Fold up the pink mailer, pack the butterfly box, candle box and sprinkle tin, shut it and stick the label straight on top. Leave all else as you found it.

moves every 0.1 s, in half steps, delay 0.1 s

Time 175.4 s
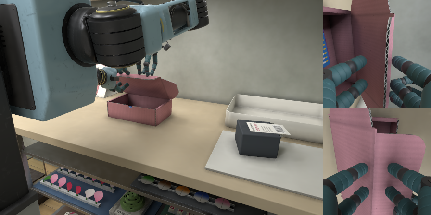C519 R480542477488599497463493407025t519481631i519521631m481519632r481481631e515489408 L456550473544523587510403521031t519525631i519478631m481478631r481526630e405472454

R510504523536500486500 L503464508443490528500r500497501e391438518
R512508536536500486500 L500452520419488537500t500499500
R514518542521500492500i500497500 L484444520401492540500
R516526542504500498500i500499500 L468446519396500533500
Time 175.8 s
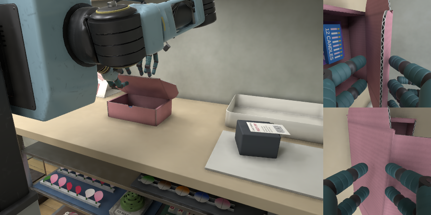C519 R482543481495599515463512408021t519481631i519518631m481519632r481481631e519487404 L457546473533551579522414547028t519522631i519478631m481478631r481523631e392464456

R512528536494500503500 L458456514407506522500
R509524525491500505500 L460470514428508512500
R505516513 L471484507457506507500
R502508502498500502500
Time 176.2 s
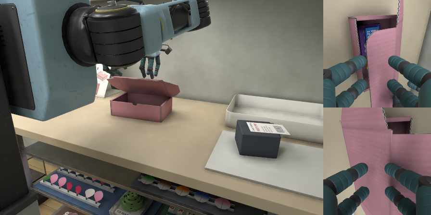C519 R484547487495599515463512408021t519481631i519517631m481519632r481481631e516490408 L451539475522589540533455583028t519522631i519478631m481478631r481522631e368464460

Ri500501500
hold
Ri500502501
R500500498i500503501
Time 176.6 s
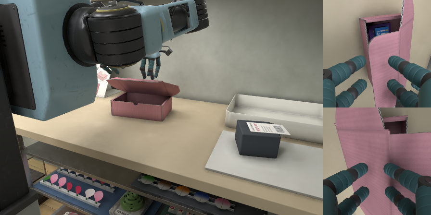C519 R484548488494599514463511408020t519481631i519516630m481519632r481481631e515491409 L449538475521592532535462586028t519522631i519478631m481478631r481522631e364466462

Ri500504501
L500500498
Ri500504501 L502500498
Ri500504501
Ri500504501
Ri500505501
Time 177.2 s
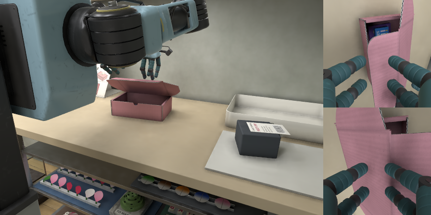C519 R484548488494599514463511408021t519481631i519518631m481519632r481481631e515491408 L449539475521592532535463586028t519522631i519478631m481478631r481522631e365466462

hold
hold
hold
R499494494t500495500i500509501m500506500r500495500 L489490489500498500500t500499500r500499500
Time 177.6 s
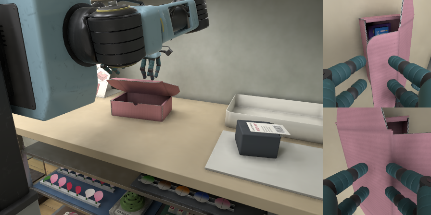C519 R484548488494599514463511408023t519481631i519519631m481519632r481481631e515491408 L449539475521592532535463586028t519522631i519478631m481478631r481522631e365466462

R497486488502498500500t500492499i500513500m500508499r500492499 L476480477502496498500t500496499i500505499m500505499r500494498
R494472477506496501500t500493500i500513500r500493500 L456462459502492496500t500499500i500499500m500499500r500499500
R491460469508492501500t500496500i500511500 L442450445503490494500i500500501m500500501
R490452465508492501500i500507500m500502500r500498500e523472472 L443452448503490494500i500499501m500499501e441480471
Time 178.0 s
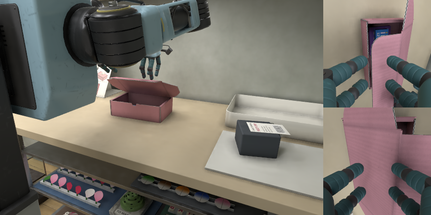C519 R484546486494599515464512407038t519474631i519528631m481525631r481475631e517490407 L446536473521592533533461586023t519520631i519480630m481480630r481519630e361465460

R488450462508492501500 L454462459
R487456456508492503500i500501500 L473478475502496498500
R486464448508492505500i500499500
R483480432507494507500i500498500
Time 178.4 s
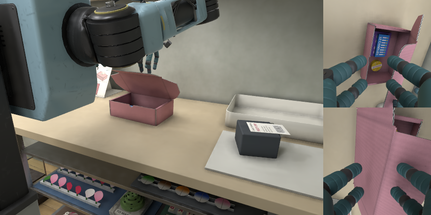C519 R482538480493598520468516407044t519473631i519533631m481527631r481473631e521485402 L438529465522591536528459587026t519521631i519479631m481479631r481521631e352462456

R483496420509496509500i500497500
R484524424507496509500i500497500
R488550440503498510500i500497500
R493580469497498510500i500498500
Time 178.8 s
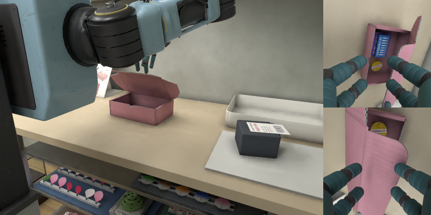C519 R479536469488596525470520407040t519473631i519529631m481527631r481473631e529484392 L438529465522591536527459587025t519521631i519479631m481479631r481521631e352462456

R501602494493498509500i500498500
R505612511493498507500
R508612519493500505500e493546525
R509600527496500504500i500498501
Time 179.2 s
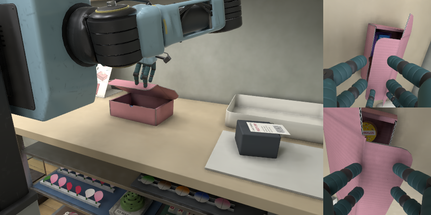C519 R479549466484596523470517406039t519473631i519528631m481527631r481473631e532491391 L438529465522591536527459587025t519521631i519479631m481479631r481521631e352462456

R512584536
R512562536
R509542529i500497500
R504524517502500500500
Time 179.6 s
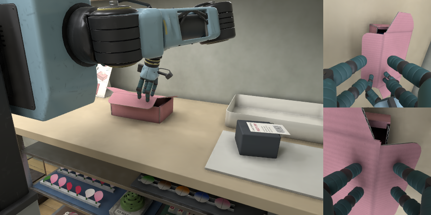C519 R480565471481596520470514405040t519473631i519528632m481527631r481473631e529498396 L438529465522591536527459587025t519521631i519479631m481479631r481521631e352462456

hold
Ri500498499
hold
hold
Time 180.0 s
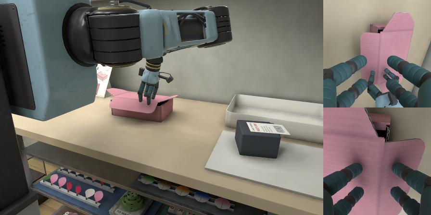C519 R481570474482596520470514406037t519473631i519526631m481527631r481473631e529500398 L438529465522591536527459587025t519521631i519479631m481479631r481521631e352462456

R500492500 L502504498502500500500
R500482500t499499500 L506510499508500499500
R500466498 L514522500518500498500
R500452498 L522532500527498495500
R500438496t501500500 L526542501535498494500
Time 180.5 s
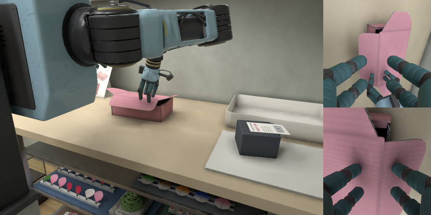C519 R481567474482596520470514406038t518473631i519526631m481527631r481473631e529499397 L439530465523589539527455585025t519521631i519479631m481479631r481521631e354461456

R503428492500502502500t501500500 L530546501539498492500
R505414489502504504500i500501500 L532550499541500492500
R507406487502504504500 L534550500541500492500e612492490
R510400483502504504500i500502500 L532550499539500492500e616500489
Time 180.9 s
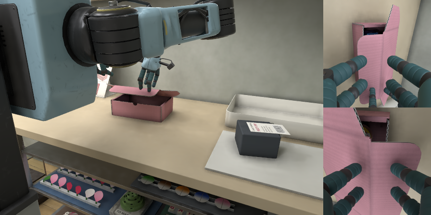C519 R482554473481596521469514406037t519473631i519525631m481527631r481473631e530494395 L445539466525576560524435572025t519521631i519479631m481479631r481521631e367458455

R510400483502504504500 L530544499537500492500
R507416487500504504500 L522534498529500493500
R505440490500504502500 L514522498521500494500
R501466494 L506512499
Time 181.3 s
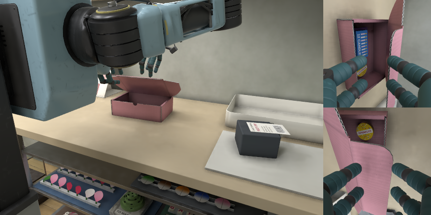C519 R484538470479595522466514407038t519473631i519527631m481527631r481473631e531489391 L450546467528562574521421558025t519521631i519479631m481479631r481521631e385458453

hold
hold
hold
hold
hold
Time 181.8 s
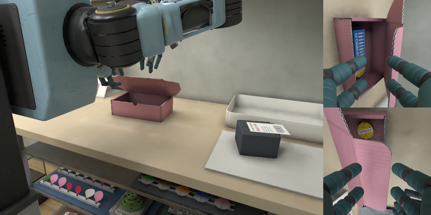C519 R484535470479595522465514407038t519473631i519527631m481527631r481473631e531487390 L450547467528559576520419555025t519521631i519479631m481479631r481521631e389460453

hold
L496498500
R498500498
hold
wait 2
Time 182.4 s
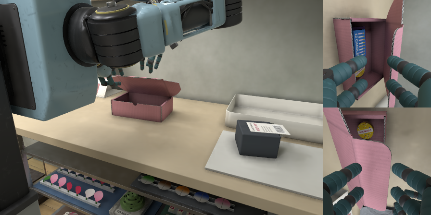C519 R484536470479595522465514407038t519473631i519527631m481527631r481473631e532487390 L450547467528559576520419555025t519521631i519479631m481479631r481521631e389460453

R500500484502500500500
R500502464506500499500
R499506434513500495500e533496437 L500498500
R500512411517500494500
R498526403521500492500 L500496500502500500500
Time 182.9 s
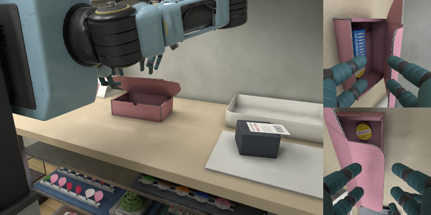C519 R484536465480595525466517408038t519473631i519527631m481527631r481473631e534487385 L450547467528559576520419556025t519521631i519479631m481479631r481521631e389460453

R493542413523500490500 L500496502
R489570436528500487500 L501496506
R482594464530500485500 L501496510502500498500
R477608485530500485500 L501494512504500498500
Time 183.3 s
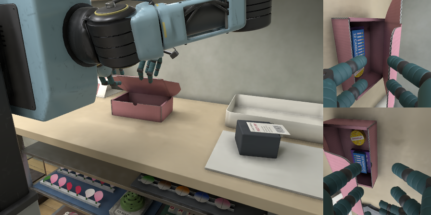C519 R484543451485591539467532411038t519473631i519527631m481527631r481473631e541490371 L451546468528559576521419555025t519521631i519479631m481479631r481521631e389460453

R478608502528500487500 L501494512
R479592524523500490500e494538540 L501494508
R483578544519500492500e488532553 L501496506502500498500
R487566561515500494500e476528568 L500496504
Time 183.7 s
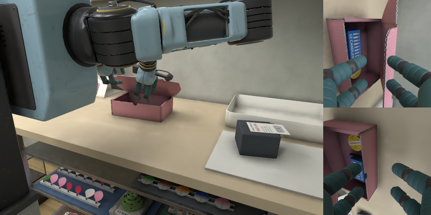C519 R481560451492584553470549418038t519473631i519527631m481527631r481473631e541497373 L451545470529557577520418553025t519521631i519479631m481479631r481521631e388460453

R488558569513502493500
R491546559509502495500 L498498502
R493534544507502495500
R497518526
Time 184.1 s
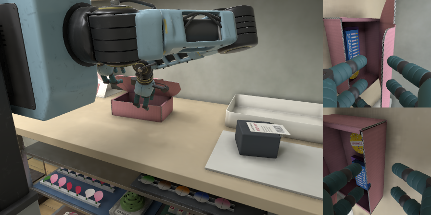C519 R480571462495580559471556422038t519473631i519527631m481527631r481473631e538502383 L451545471529556577520417553025t519521631i519479631m481479631r481521631e388459453

hold
hold
hold
hold
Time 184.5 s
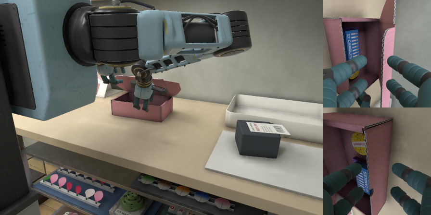C519 R479573465497580561472557423038t519473631i519527631m481527631r481473631e537504386 L451545471529556577520417553025t519521631i519479631m481479631r481521631e388459453

hold
R501510506499514506500 L503502510502500498500
R503520512497528512500 L508504523504500498500
R506532523495526511500 L512506538
R507538527 L513508544
R509536525496504504500 L512508542e501510506
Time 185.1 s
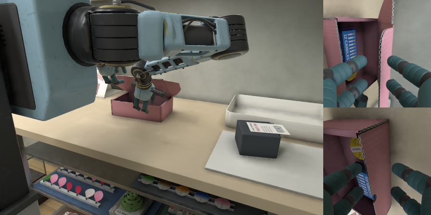C519 R480575466499580560462555426038t519473631i519527631m481527631r481473631e535506388 L452546473529555578519417552025t519521631i519479631m481479631r481521631e389460454

R506532519496500502500 L510506533
L506502519
R500508502
hold
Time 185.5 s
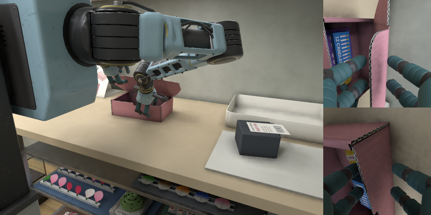C519 R482581471499582557458552425038t519473631i519527631m481527631r481473631e534509390 L455547480529555578519416552025t519521631i519479631m481479631r481521631e389462455

R498500500500500500500
hold
hold
Rt500505500i500496500m500495500r500505500 Lt500495500i500505500m500506500r500495500
